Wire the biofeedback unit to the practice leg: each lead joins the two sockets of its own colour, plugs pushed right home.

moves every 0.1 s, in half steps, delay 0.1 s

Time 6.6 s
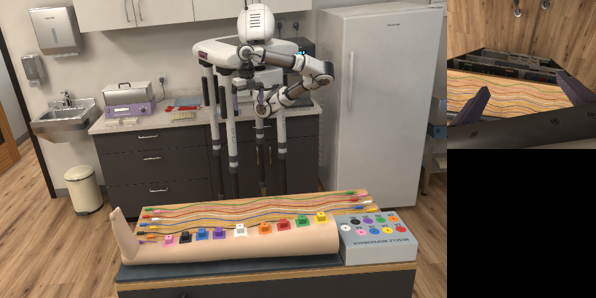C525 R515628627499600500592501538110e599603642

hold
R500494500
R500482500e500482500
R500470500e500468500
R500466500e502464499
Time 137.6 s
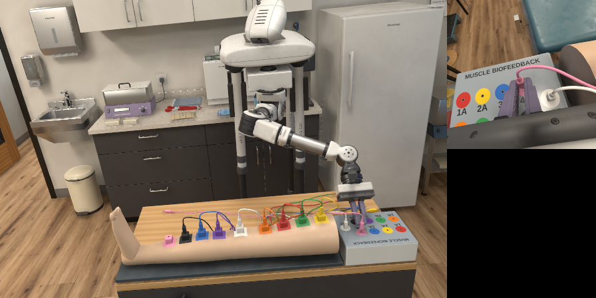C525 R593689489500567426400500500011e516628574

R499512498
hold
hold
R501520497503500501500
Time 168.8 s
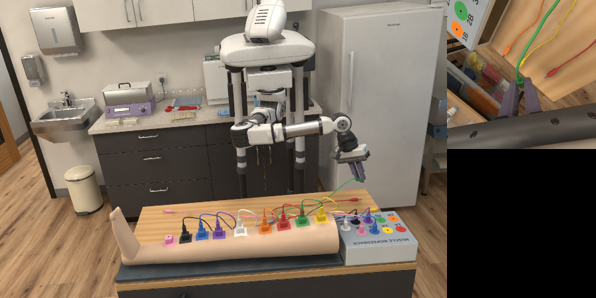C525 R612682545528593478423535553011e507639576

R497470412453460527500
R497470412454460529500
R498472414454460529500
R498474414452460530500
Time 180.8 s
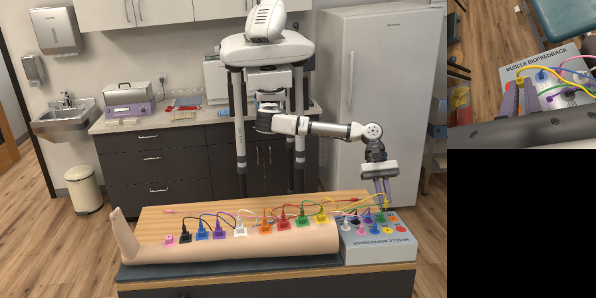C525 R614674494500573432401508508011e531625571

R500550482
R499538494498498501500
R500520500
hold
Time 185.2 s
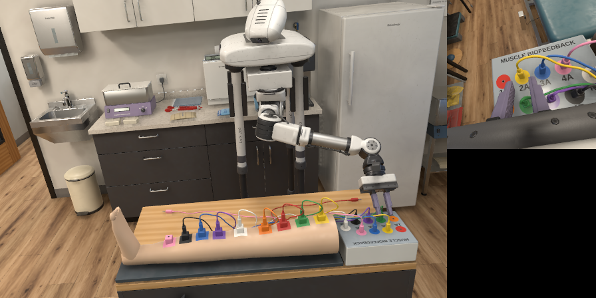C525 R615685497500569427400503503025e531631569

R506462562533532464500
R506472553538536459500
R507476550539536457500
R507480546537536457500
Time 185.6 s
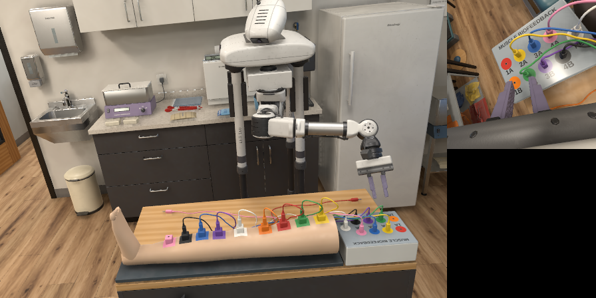C525 R616677509506583444407526528025e526629571

R506478544538538459500
R506480544538536459500
R506482544537536457500
R508488543537536457500
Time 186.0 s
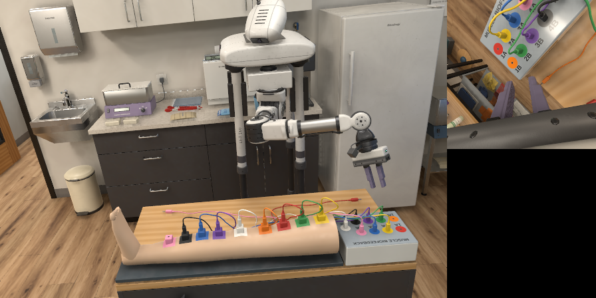C525 R617673519521591464429540558025e522634571

R509492542537536457500
R512498539537536457500
R513506536537536457500
R518524533538536459500
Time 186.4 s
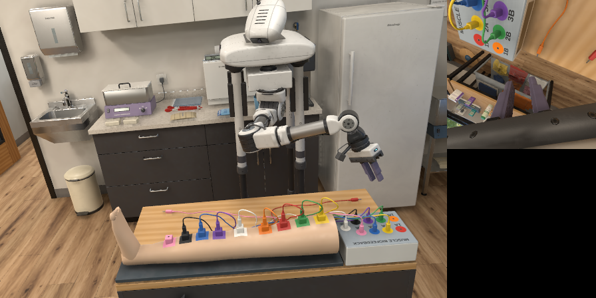C525 R619672527542589479461538584025e514643572

R522544527536534460500
R521566516532530465500
R516582506524524472500
R511592495515516481500
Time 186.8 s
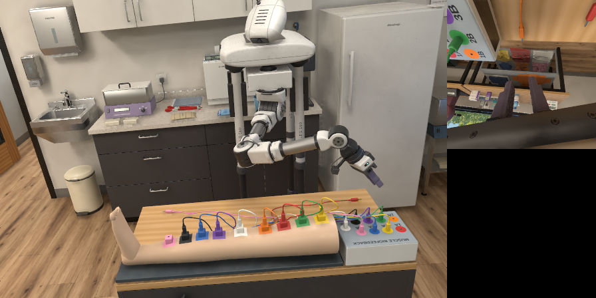C525 R623683532561579487490523597025e509659576

R506592490510510488500
R503586488507506492500
R501576488505504496500
R500558491503502496500
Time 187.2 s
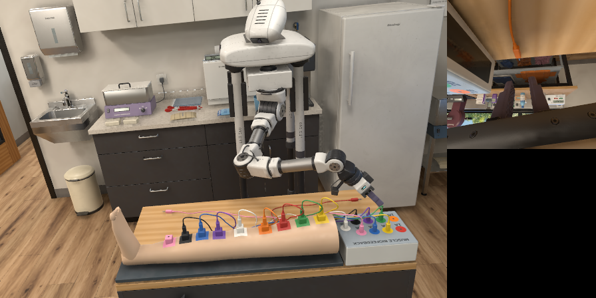C525 R624701530566574489499516599025e508674580

R499540494
R498520496
hold
R500500500
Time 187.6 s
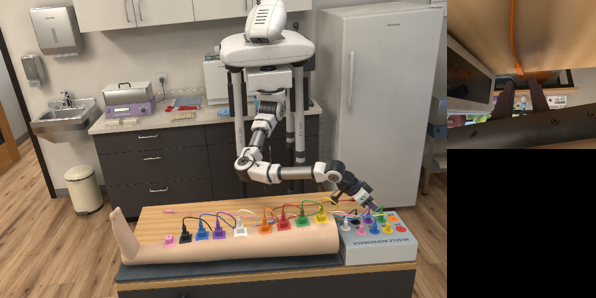C525 R624708529567573489499516599025e508679582

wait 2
R500508500500502500500
R499518498
R499522498
R501520497
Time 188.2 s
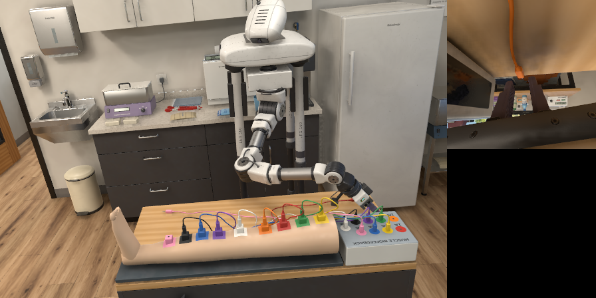C525 R624710529567574488500516599025e508680582

R501516497
R501514497
R499508498
hold
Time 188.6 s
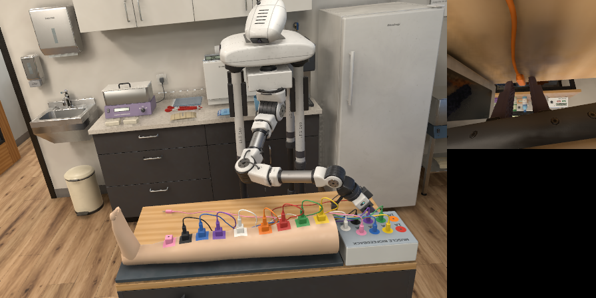C525 R624714528567574488500516599025e509681583

hold
R500500500500500500475
hold
hold
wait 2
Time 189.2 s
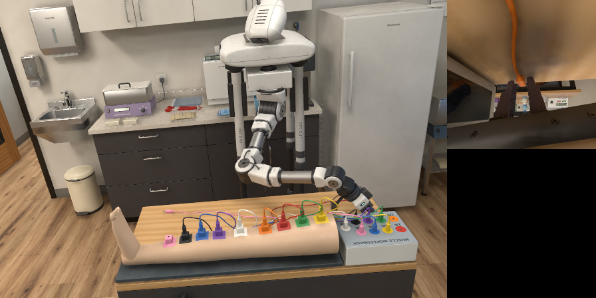C525 R624714528567573488500516599013e509682583

hold
hold
hold
R500480504498498501500
R500454509495496504500
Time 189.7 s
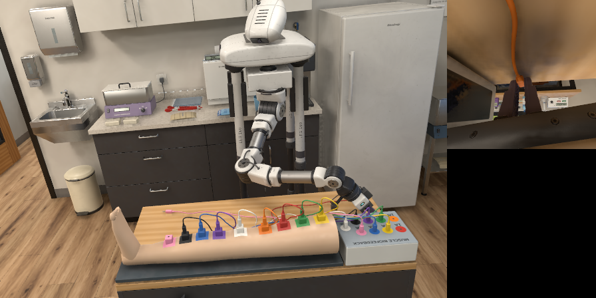C525 R624714528567573488500516599011e509682583

R499420512489490510500
R500402509483482515500
R500408500472472525500
R498428487465464533500
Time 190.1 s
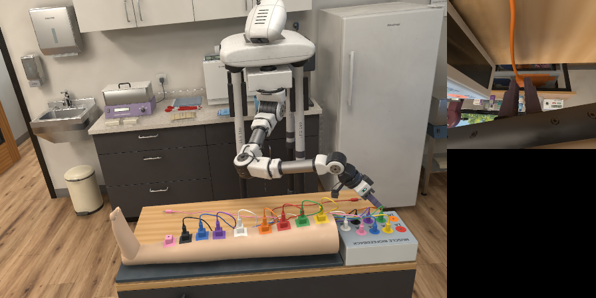C525 R624700530563577487492522597011e508672579

R499448480460458537500
R497458475459458538500
R498466474458458536500
R498470472458460536500
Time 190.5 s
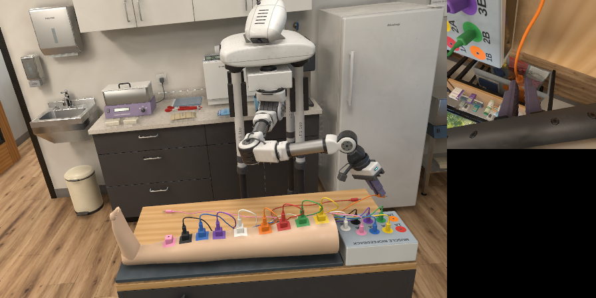C525 R624687527547586481459541582011e514654573

R498474472458460536500
R497472470458460536500
R498474472459458538500
R497472470459458538500
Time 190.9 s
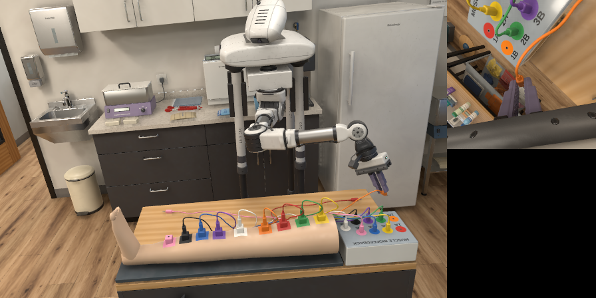C525 R623681521531589466427545551011e520641571

R498474472458458536500
R497474470458460536500
R496480469458460536500
R499484465459460535500
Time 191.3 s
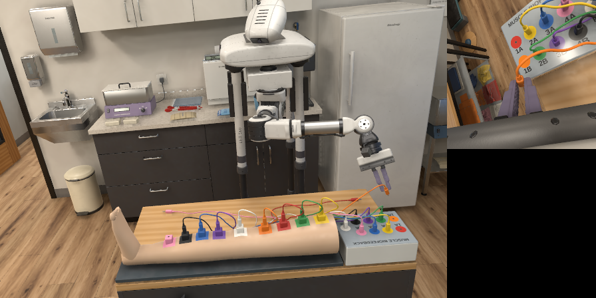C525 R623675515520583448406532514011e523631571

R501498462461460535500
R504514458466464530500
R507538459475476521500
R507554465486486511500
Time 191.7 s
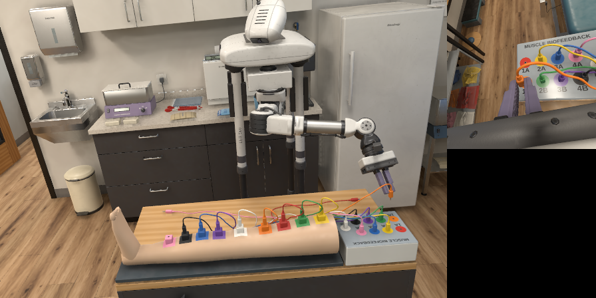C525 R623674507518571432402507481011e525626571

R506554479
R503540492498498501500
R500520500
hold
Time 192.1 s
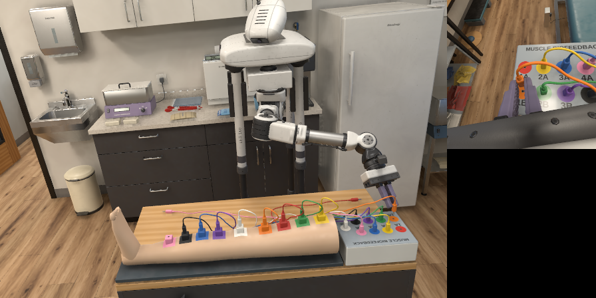C525 R624684502519567429403500475011e527631570

hold
R500500500
R500502500
R504506505498500501500
R506512508
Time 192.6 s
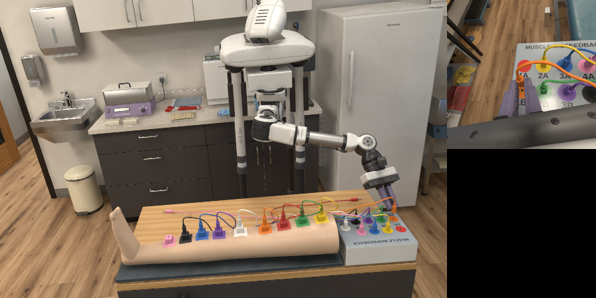C525 R624685502519567428403500475011e527632570

R506518508
R502520504
R500522500
R499522498
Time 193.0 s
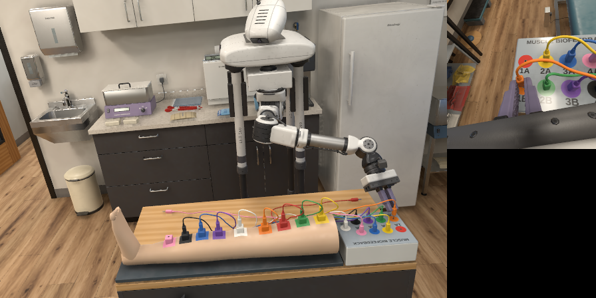C525 R625689503518567428403500475011e528634570

R499514498503500501500
R499508498
hold
R500504500500500500500
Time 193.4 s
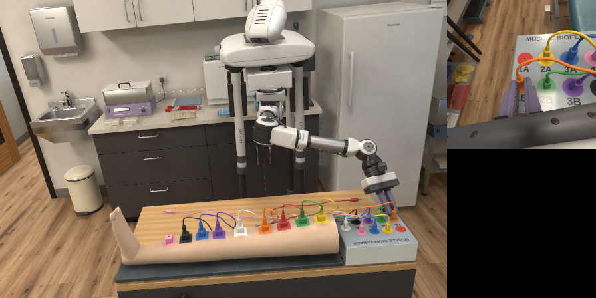C525 R625691503518567429403500475011e528635569

hold
hold
R501518497503500501500
R500532496505500502500
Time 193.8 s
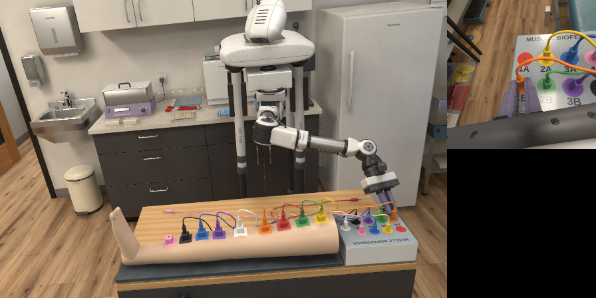C525 R625691503519567428403500475011e528635569

R500540496
R499542494507500501500
R501544493
R499540494
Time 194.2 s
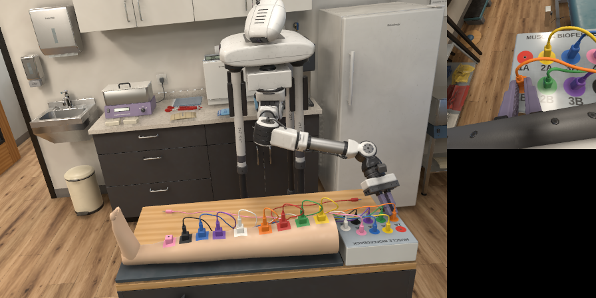C525 R625692503519567428403500474011e528637569

R500526496505502502500
R499512498503502501500
R499502498503500501500
R497498499500500500500
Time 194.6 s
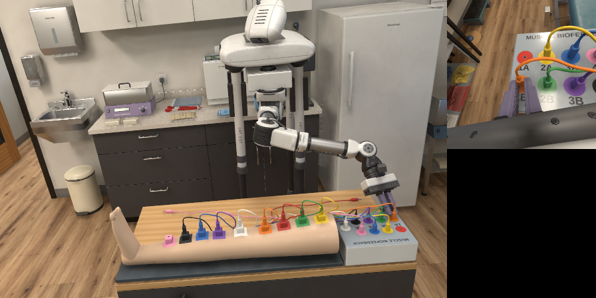C525 R625692503518567428403500475011e528637569

R497496499500500500500
hold
hold
hold
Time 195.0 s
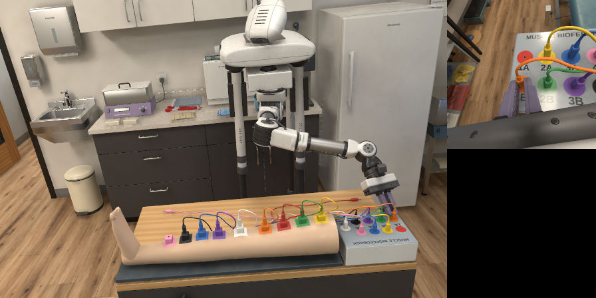C525 R625692503519567428403500475011e528637569

R500498500498500501514
R500500500
hold
hold
hold
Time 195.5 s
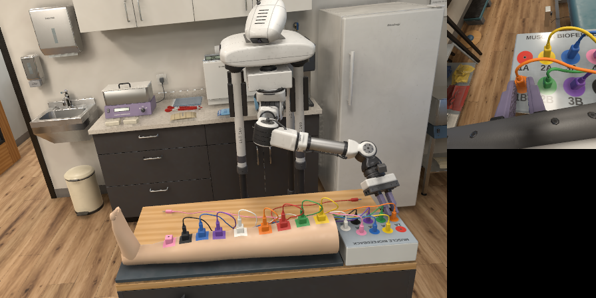C525 R625692503519567428403500475024e528637569

R499500503
R494486516
R491470531502502499500e483474506
R488452553508508494500e478464509
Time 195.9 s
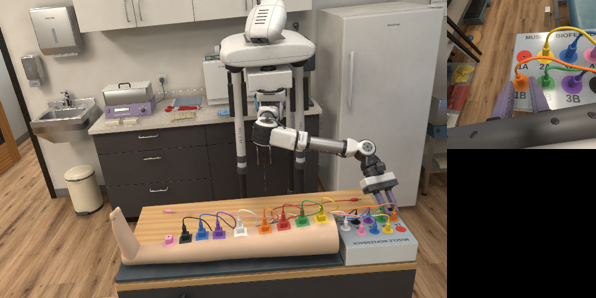C525 R624690505518567428403499475025e527636570

R484444568516516488500
R483450566528528480500
R488464557539536474500
R490474547545540469500
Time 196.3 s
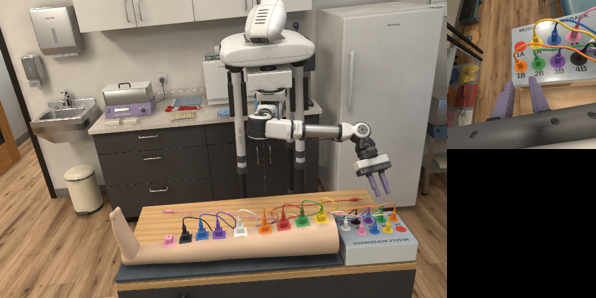C525 R621680518517574435401513490025e522630571

R491480545545540469500
R492480542545542469500
R492480542543542470500
R491482540543540470500
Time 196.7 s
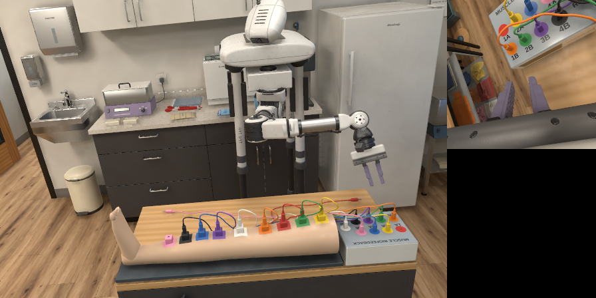C525 R619676527519588456409533525025e520633572

R491484540543540470500
R492484542543540470500
R491486545543540470500
R490492547543540470500
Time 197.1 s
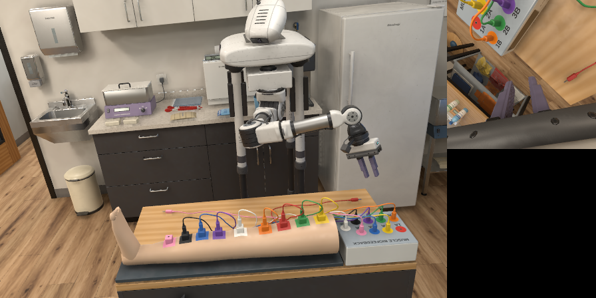C525 R618673535528592474426538556025e515638572

R491496549543540470500
R491502555543540470500
R491512558542540468500
R490532565542540468500
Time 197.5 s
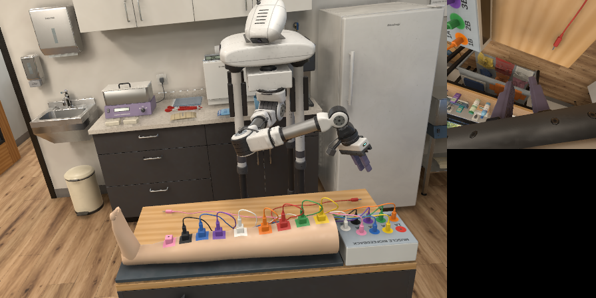C525 R616672545543590492455530584025e508647575

R489552568541538471500
R491570560533532477500
R494580543525524483500
R499586525518516487500
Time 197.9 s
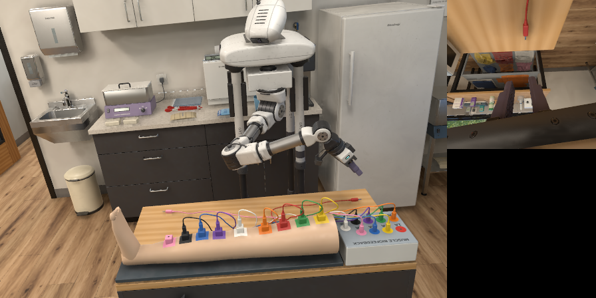C525 R614684559561579501486509599025e496665583

R499590512512510492500
R500586504507506496500
R500576500505504497500
R500558500
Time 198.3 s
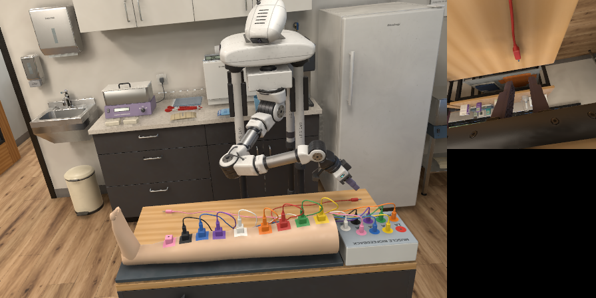C525 R613702562566575503493501600025e493679591

R500540500502502499500
R500520500
hold
hold
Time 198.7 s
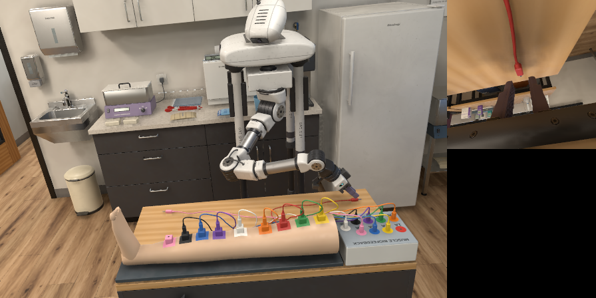C525 R613709562567574504495500600025e493684595

hold
R500508500
R498518501
R498522501
R500520500
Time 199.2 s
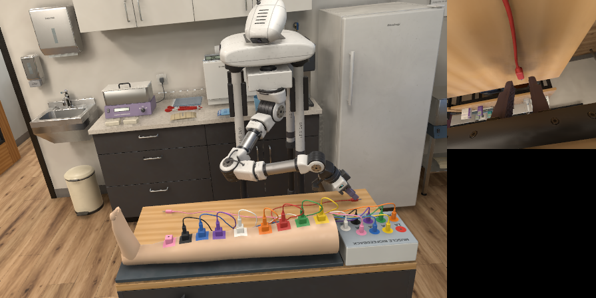C525 R613711562566575503495500600025e492685595

R500516500
R500514500
R499510498
hold
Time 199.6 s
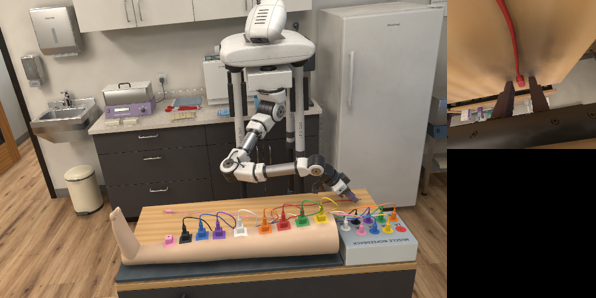C525 R613715562566575504495500600025e492687596

R500500500
R501498502500500500475
hold
R500500500
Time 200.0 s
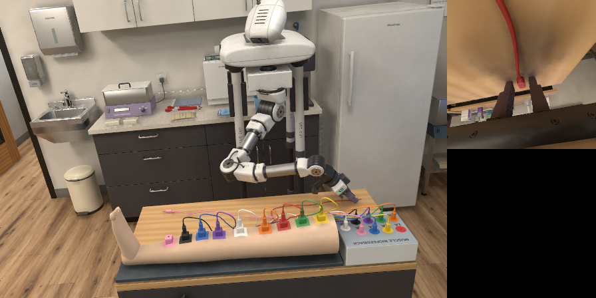C525 R613715562566575504495500600025e493687596

hold
hold
hold
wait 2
R500480500496498502500
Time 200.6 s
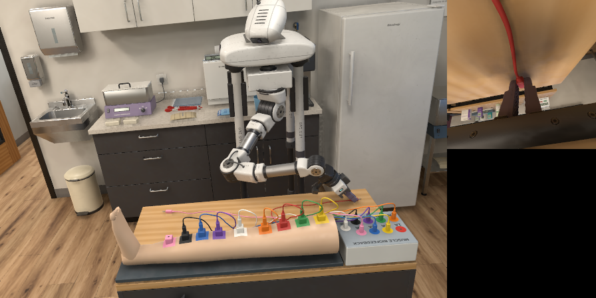C525 R613715562567575504495500600011e493687596

R499456498492494506500
R500426496485486514500
R502408490481480520500
R505410469471472527500
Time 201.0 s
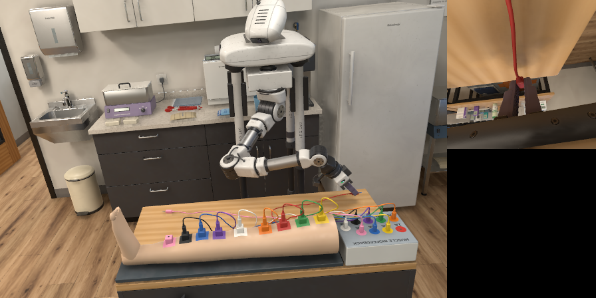C525 R613704561561579502488507599011e493680592

R509424445465466533500
R515442426461464535500
R515458417460462537500e574412451
R516468414460462537500e575422461
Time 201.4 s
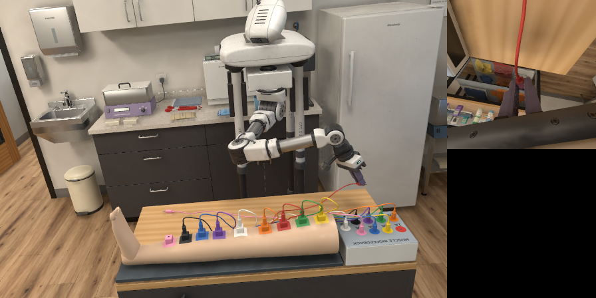C525 R615689549542591493462524589011e503657578

R515472412459464535500
R513472413458464536500
R512474412458462536500
R512472412459462538500
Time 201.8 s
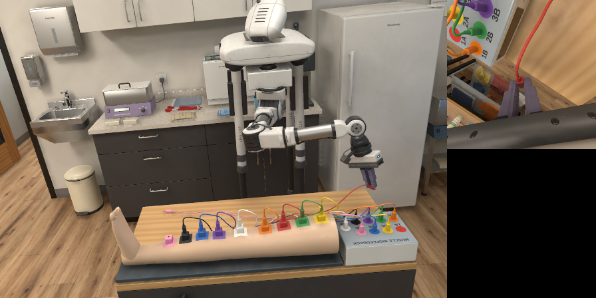C525 R618682531521595475432532566011e518642571

R512472412459464535500
R515472412459464535500
R514474411458462536500
R514476411458462536500
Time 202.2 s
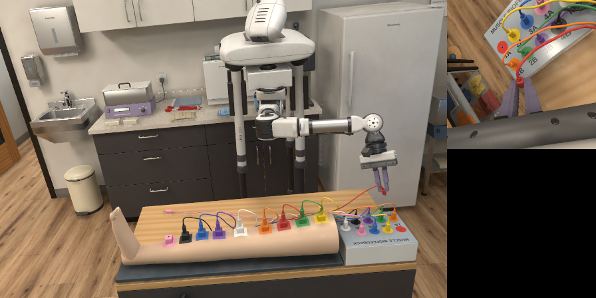C525 R621676513506588453411526537011e530631569

R512482410459462535500
R508502412463466534500
R506528417468472529500
R503550438477480518500
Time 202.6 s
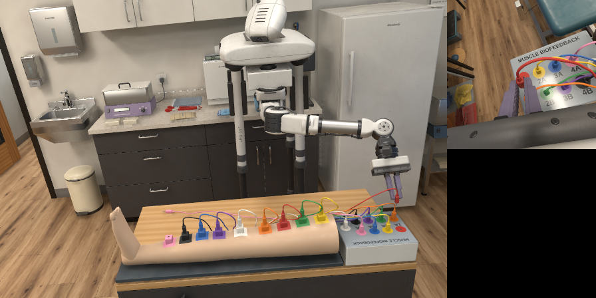C525 R624673495500573432401507508011e539626569

R500560460487488509500
R499556480
R498542492498498501500
R500524500
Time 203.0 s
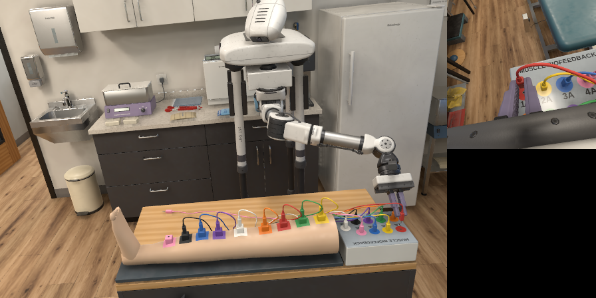C525 R624682488501567426400501500011e542631568

R498508501
hold
hold
R506508504
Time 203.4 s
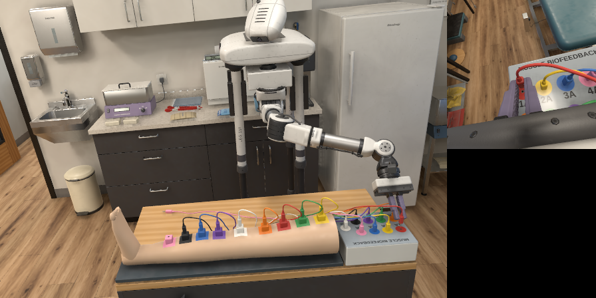C525 R624685488501567426400501500011e542633568

R510514506498500501500
R507518505
R503518501
R500522500
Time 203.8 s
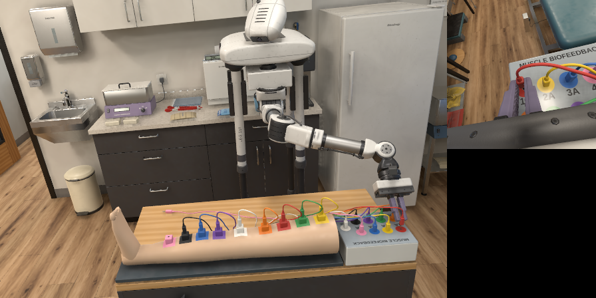C525 R625688489501566425400501500011e543634568

R502524499503500501500
hold
R499514498
hold
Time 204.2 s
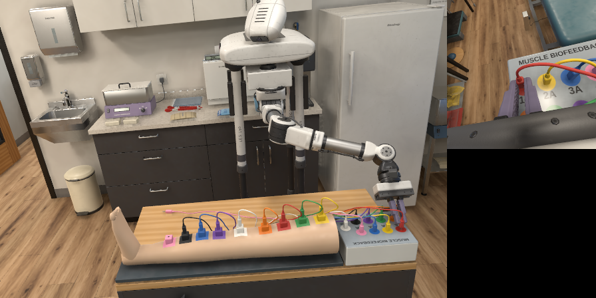C525 R625690489501567426400500499011e543635568

R499508498
R499510498
R500522496
R500534496504500500500
R499544494
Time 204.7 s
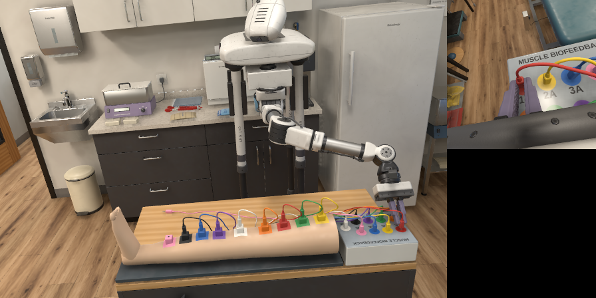C525 R625691489501567426400500499011e543636568

R499552494507500501500
R499550494
R499542494
R500528496503500501500
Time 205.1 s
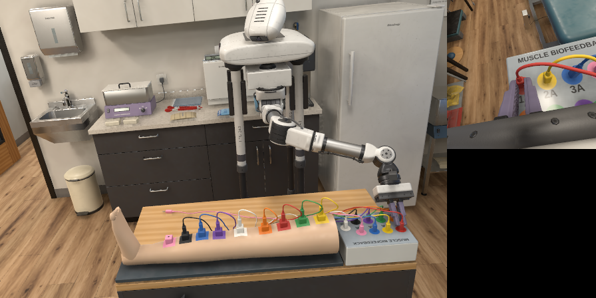C525 R625692489501567426400500500011e544637568

R499514498500500500500
R499504498500500500500
R499500498497500499500
R499498498
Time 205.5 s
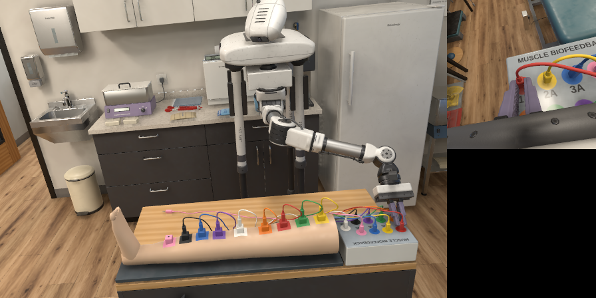C525 R625692489500567426400500500011e543637568

hold
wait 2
R500498500498500501514
hold
R500500500
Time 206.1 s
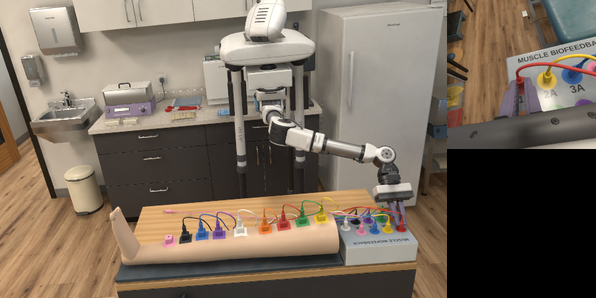C525 R625692489500567426400500500011e543636568

hold
hold
hold
hold
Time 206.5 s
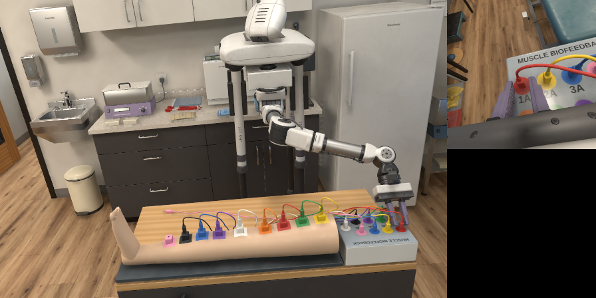C525 R625692489500566425400500500025e543636568

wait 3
R499498503
R499486516
R498468532
R495448554503498501500
